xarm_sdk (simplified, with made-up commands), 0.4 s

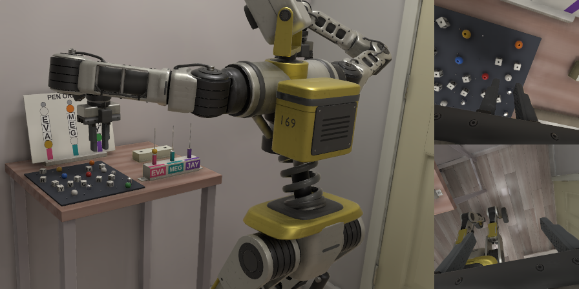R 278 -275 271, 0 0 -100, 0 -100 0, 110. L 473 276 79, -1 -1 -100, 8 -100 1, 25. Base. Camera -796 860 501, 75 -60 -28, -61 -79 6
right.set_servo_cartesian([277.7, -275.2, 271.2, -180.0, 0.0, 0.0])
right.set_gripper_position(850)
left.set_servo_cartesian([473.3, 275.8, 78.8, 179.6, 0.3, 4.4])
left.set_gripper_position(196)
base.move(0.0, 0.0, 0.0)

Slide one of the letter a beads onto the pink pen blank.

right.set_servo_cartesian([277.7, -275.3, 271.1, -180.0, 0.1, 0.0])
left.set_servo_cartesian([493.4, 299.0, 41.2, 180.0, -0.2, 5.1])
